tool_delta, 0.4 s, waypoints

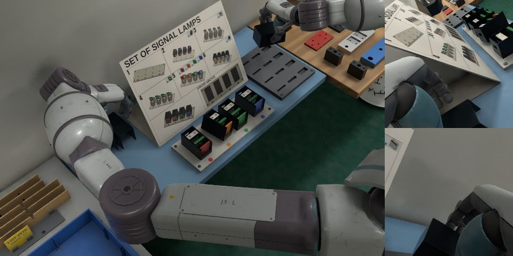R 264 1021 1246, -12 96 26, -35 -29 89, 51, tips 22 21 153, 30 92 154, 6 92 155. L -236 1077 893, 2 100 3, -70 4 -71, 56, tips 21 -20 153, 30 -96 155, 5 -96 155. Base. Camera 1173, 0 78 62, 100 0 0

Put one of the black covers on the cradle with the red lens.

R526410475501491526485t501518497i500490498m500493498 L500500500500500500499t500500500i500500500m500500500 B500500500
